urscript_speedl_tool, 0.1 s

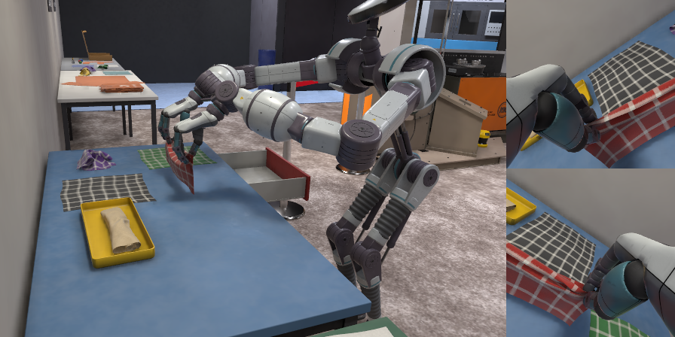R -288 443 1582, -15 99 -4, -92 -15 -36, 0, tips 21 51 152, 28 69 154, 6 65 153. L -208 444 1369, -13 99 -6, 92 15 37, 0, tips 21 -45 154, 29 -63 155, 4 -58 153. Base. Camera 1433, 1 33 94, 100 -4 0

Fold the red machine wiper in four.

speedl(in_tool([0.003, 0.015, 0.005, -0.06, -0.02, -0.02]), a=5) # right
rq_move(255) # right
set_thumb([0.000, 0.000, 0.000]) # right
set_index([0.000, 0.000, 0.000]) # right
set_middle([0.000, 0.000, 0.000]) # right
speedl(in_tool([0.007, -0.011, 0.008, 0.03, 0.00, -0.01]), a=5) # left
rq_move(255) # left
set_thumb([0.000, 0.000, 0.000]) # left
set_index([0.000, 0.000, 0.000]) # left
set_middle([0.000, 0.000, 0.000]) # left
set_base([0.000, 0.000, 0.00])
